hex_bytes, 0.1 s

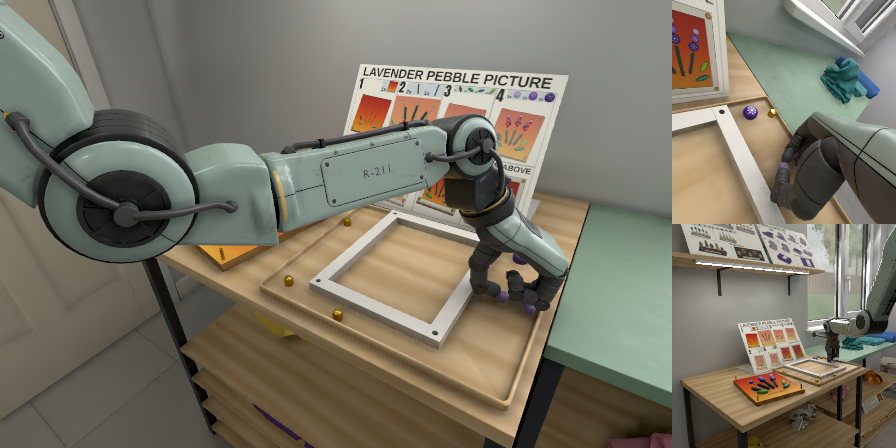R 226 408 431, -12 99 2, 98 12 -15, 3, tips 22 39 129, 24 70 131, 8 52 90, -13 48 80. Base. Camera 416, -3 52 85, 100 6 0

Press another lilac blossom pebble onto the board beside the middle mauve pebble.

800800800800800800FEA7FF8167F27FD7F87F28007FA7E68008007E6800800800
